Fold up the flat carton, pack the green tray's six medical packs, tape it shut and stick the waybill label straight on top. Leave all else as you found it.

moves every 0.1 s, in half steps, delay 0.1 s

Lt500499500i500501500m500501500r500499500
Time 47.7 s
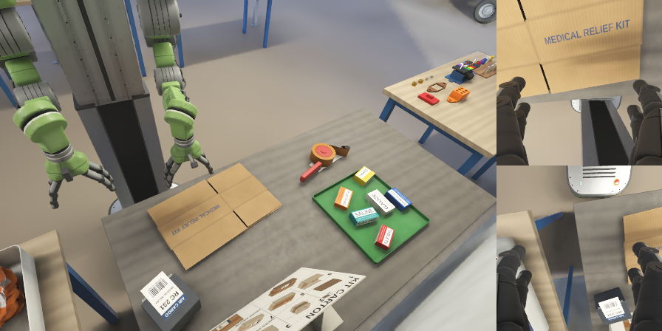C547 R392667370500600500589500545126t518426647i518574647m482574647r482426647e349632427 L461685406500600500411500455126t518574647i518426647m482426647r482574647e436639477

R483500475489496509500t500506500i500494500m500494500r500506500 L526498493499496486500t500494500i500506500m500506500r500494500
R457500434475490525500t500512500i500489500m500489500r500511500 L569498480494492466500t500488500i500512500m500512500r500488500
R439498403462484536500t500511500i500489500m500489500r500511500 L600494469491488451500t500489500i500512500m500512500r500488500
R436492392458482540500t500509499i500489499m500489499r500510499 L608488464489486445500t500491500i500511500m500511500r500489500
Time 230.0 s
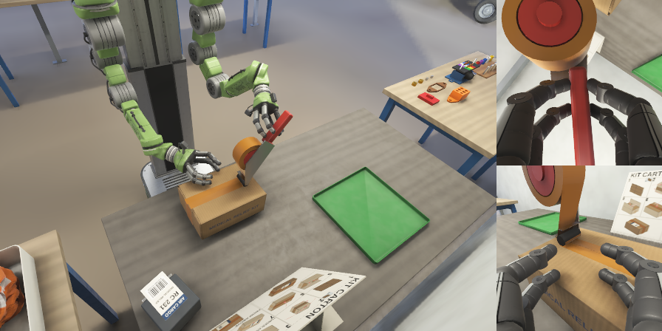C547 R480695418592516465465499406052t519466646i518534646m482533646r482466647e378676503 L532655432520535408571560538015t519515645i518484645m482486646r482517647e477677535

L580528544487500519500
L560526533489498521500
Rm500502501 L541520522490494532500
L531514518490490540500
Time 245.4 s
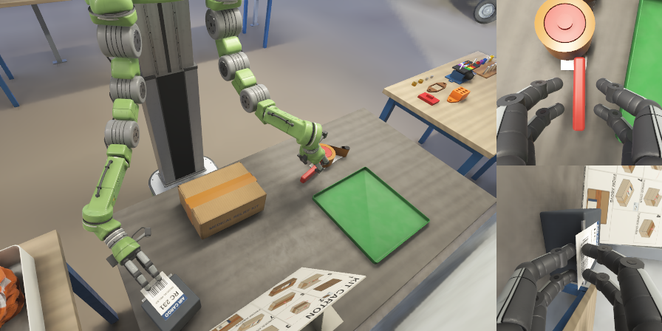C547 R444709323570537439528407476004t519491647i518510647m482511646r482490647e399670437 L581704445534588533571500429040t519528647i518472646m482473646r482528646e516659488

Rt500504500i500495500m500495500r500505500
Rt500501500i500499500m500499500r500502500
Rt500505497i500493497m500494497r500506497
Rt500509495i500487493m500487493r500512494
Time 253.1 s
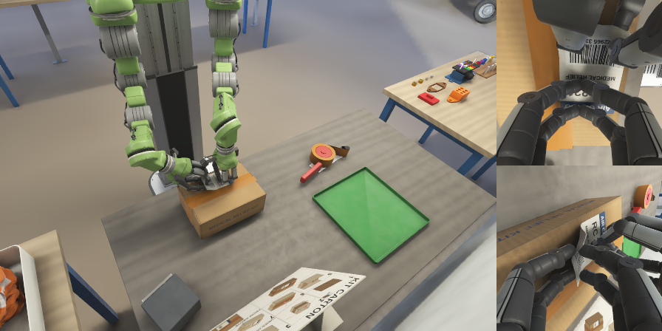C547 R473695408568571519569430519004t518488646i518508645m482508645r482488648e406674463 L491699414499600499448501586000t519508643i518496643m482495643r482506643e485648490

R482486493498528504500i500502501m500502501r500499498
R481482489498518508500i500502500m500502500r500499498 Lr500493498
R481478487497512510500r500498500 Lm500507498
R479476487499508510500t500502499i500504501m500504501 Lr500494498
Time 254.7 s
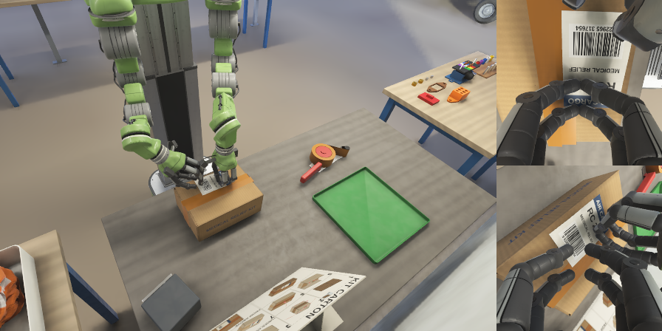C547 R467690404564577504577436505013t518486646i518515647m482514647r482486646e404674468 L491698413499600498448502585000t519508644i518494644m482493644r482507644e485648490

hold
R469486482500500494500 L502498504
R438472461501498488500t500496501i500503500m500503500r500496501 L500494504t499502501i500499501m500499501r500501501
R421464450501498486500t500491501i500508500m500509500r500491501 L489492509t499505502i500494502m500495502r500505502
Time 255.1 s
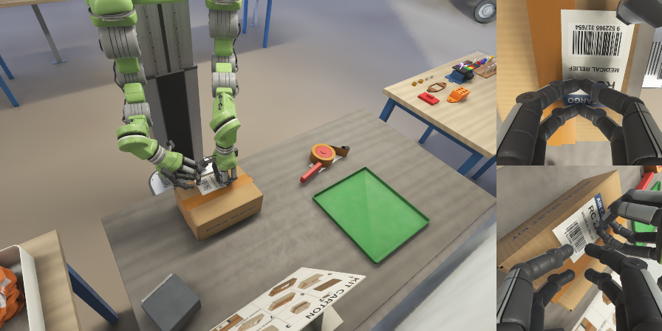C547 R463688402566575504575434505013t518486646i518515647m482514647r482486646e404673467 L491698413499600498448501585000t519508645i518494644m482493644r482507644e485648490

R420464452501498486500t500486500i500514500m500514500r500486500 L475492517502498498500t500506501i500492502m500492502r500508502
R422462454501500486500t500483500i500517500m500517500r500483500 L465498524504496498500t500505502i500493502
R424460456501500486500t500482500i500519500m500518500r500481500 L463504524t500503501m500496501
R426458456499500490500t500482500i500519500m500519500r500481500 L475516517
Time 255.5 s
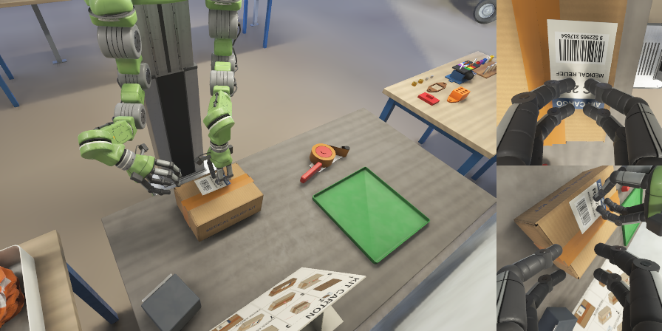C547 R447680391573568506568426505044t518469647i518529647m482529647r482471647e400668460 L485697416501600500447501585011t518514647i518487646m482486646r482514646e483647492

R432458460498500492500t500482500i500519500m500519500r500481500 L492522508502500500500
R457470476t500483500i500519500m500519500r500481500 L500522504
R485488489t500482499i500519499m500519499r500481499 L500520504
Rt500485500i500519499m500519499r500481499 L496508504i500499501
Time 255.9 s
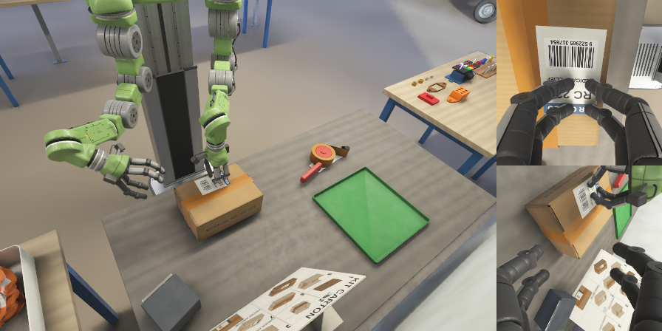C547 R436673385577564506564423505089t518447647i518552647m482552647r482448647e395661453 L483698417501600499446501584012t518514646i518486646m482486646r482515646e482648493

Rt500483499i500518499m500519499r500481499 L490496497m500499501r500500501
Rt500490501i500513500 L465494482t501501501i500498501
Rt500494501m500507500 L446496467
Rt500496500 L453510473i500499500
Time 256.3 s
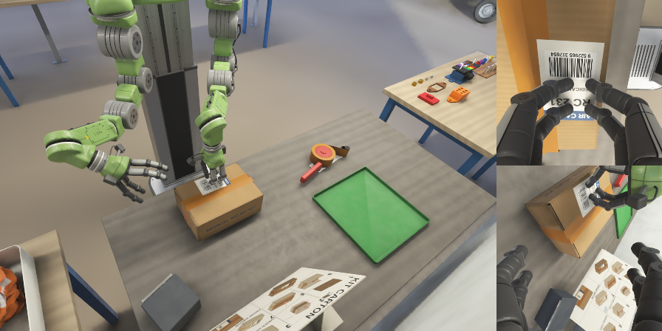C547 R436674384576564505564423505126t518429647i518573646m482573646r482427646e395661452 L479698414501600501446500584014t519515647i518485647m482485647r482515647e481646492

Rt500498499 L477522489i500501500
L494522502t499500500
L500520504t500501500i500499501
L500508502
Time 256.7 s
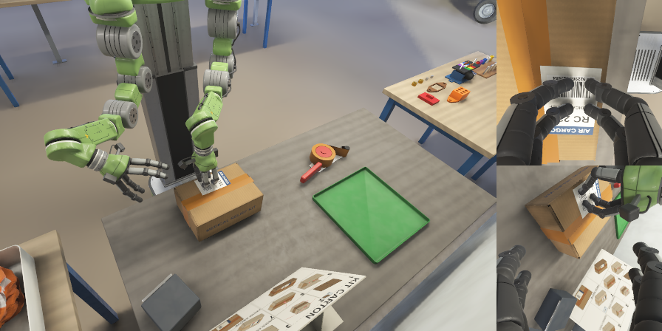C547 R436673385577564505564423505126t518426646i518574647m482574647r482426646e395661453 L474698411501600499446501584012t518514647i518486646m482485646r482514647e478645488

L502498498t500501500
L513494485
L524498471
L521510477
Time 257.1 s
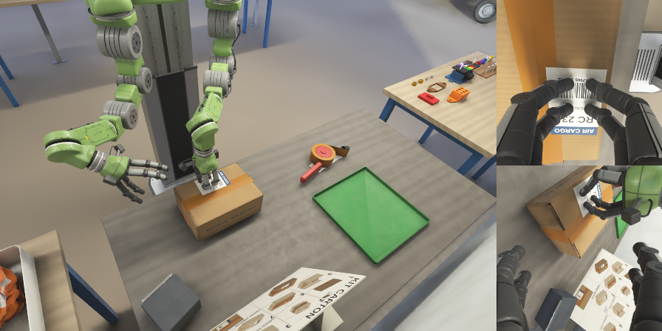C547 R436674384577564505564423505126t518426646i518574647m482574647r482426646e395661452 L476698409501600501446500584013t519515647i518485647m482485647r482515647e479644486

L511522491
L504522502
L504518504t500503500i500494501m500495501r500501500
L510496509500500500500t500510500i500487501m500488501r500508500e504508508
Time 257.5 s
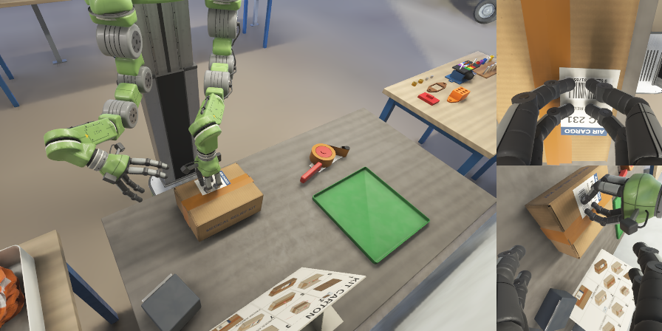C547 R436673385577564505564423505126t518426646i518574647m482574647r482426646e395661453 L477698406501600500446500584011t519515646i518487646m482486646r482516646e480643482

L521470519498500502500t500517500i500479501m500481500r500516500e509504519
L540446540490500503500t500520500i500472500m500474500r500520500
L555434565484500505500t500517500i500481500r500519500
L566436584480502505500t500515500i500485499m500484500r500517500e527516594
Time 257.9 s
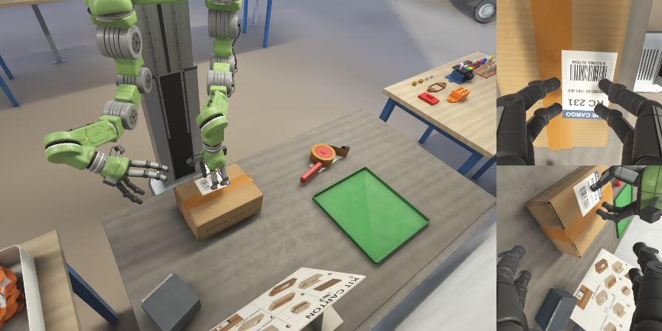C547 R436674383577564506564423505126t518426646i518574647m482574647r482426646e395661452 L483691410499600496447503584053t519534647i518465647m482466647r482532647e482644487

L570436586480502507500t500515500i500487500m500486500r500517500
L572440584480502507500t500516500i500485500m500484500r500518500
L572440580482502507500t500518500i500483500m500483500r500518500
L572442582482502505500t500518500i500482500m500482500r500518500
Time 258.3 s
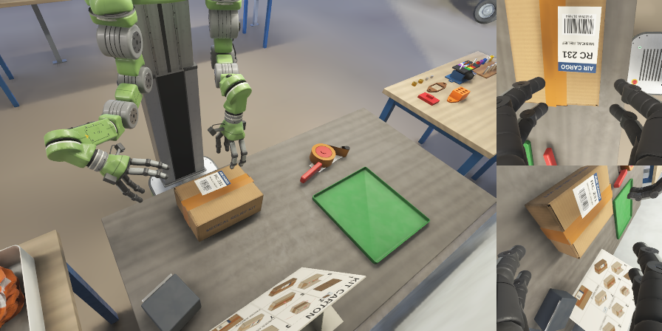C547 R436673384577564505564423505126t518426646i518574647m482574647r482426646e395661453 L496679427494598480447514584089t519553647i518448647m482448647r482552647e487647507

L568446578482502505500t500519500i500481500m500482500r500518500
Re500498500 L545464552488502503500t500509501m500487500e513524525
Lt500506500
Lm500498500r500502500
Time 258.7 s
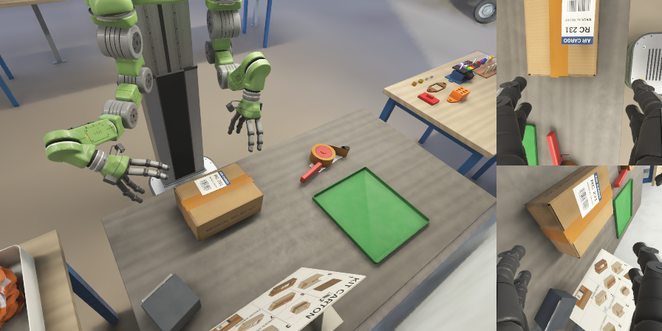C547 R436673384577564505564423505126t518426646i518574647m482574647r482426646e395661452 L507670439491595469448522583126t519572647i518426647m482427647r482573647e490653517

hold
L500500502
hold
hold
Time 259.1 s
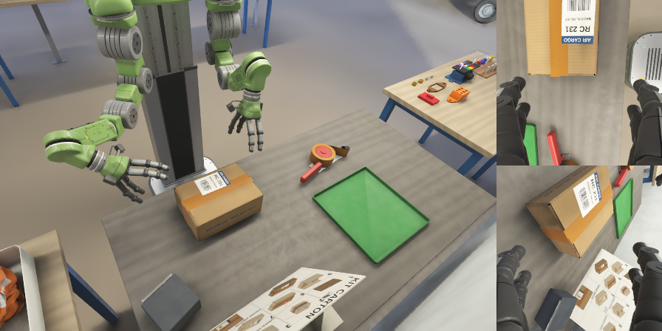C547 R436674384577564506564423505126t518426646i518574647m482574647r482426646e395661453 L507670438491595470448521583126t519574647i518426647m482426647r482574647e490654517

R498500504
hold
hold
hold
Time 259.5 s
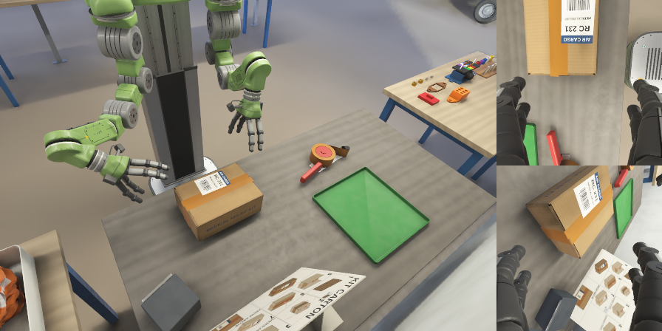C547 R436674384577564505564423505126t518426646i518574647m482574647r482426646e395661453 L507670439491595470448521583126t519574647i518426647m482426647r482574647e490654517

hold
hold
hold
hold
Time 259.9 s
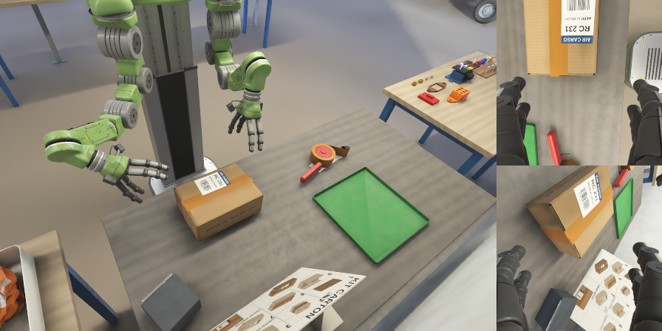C547 R436674384577564505564423505126t518426646i518574647m482574647r482426646e395661453 L507670439491595470448521583126t519574647i518426647m482426647r482574647e490654517

hold
hold
hold
hold
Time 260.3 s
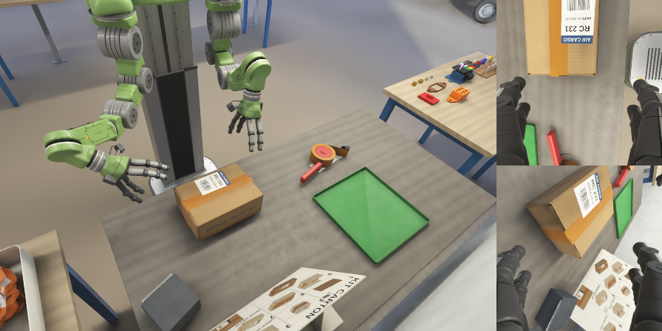C547 R436674384577564505564423505126t518426646i518574647m482574647r482426646e395661453 L507670439491595470448521583126t519574647i518426647m482426647r482574647e490654517

done
